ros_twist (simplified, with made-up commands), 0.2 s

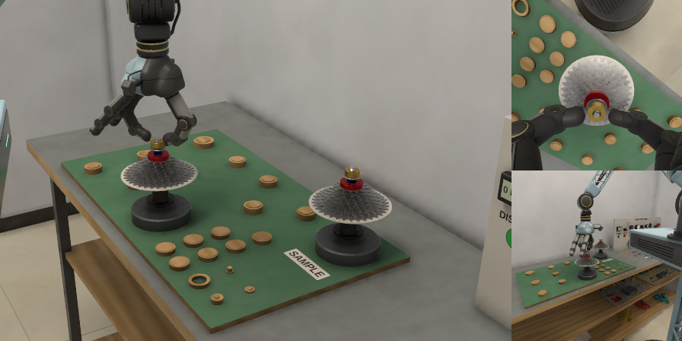R 431 364 185, 0 0 -100, -77 63 0, 30, tips 0 -28 158, 30 124 157, 0 25 160, -30 124 157. Camera 300 -976 740, 22 88 -42, 97 -24 1

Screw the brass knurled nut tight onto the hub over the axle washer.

twist: {linear: {x: 0.002, y: -0.001, z: 0.001}, angular: {x: 0.03, y: -0.03, z: 1.82}}
gripper: {position: 0.030}
thumb: {thumb_x: 0.000, thumb_y: 0.000, thumb_z: 0.000}
index: {index_x: 0.000, index_y: 0.000, index_z: 0.000}
middle: {middle_x: 0.000, middle_y: 0.000, middle_z: 0.000}
ring: {ring_x: 0.000, ring_y: 0.000, ring_z: 0.000}
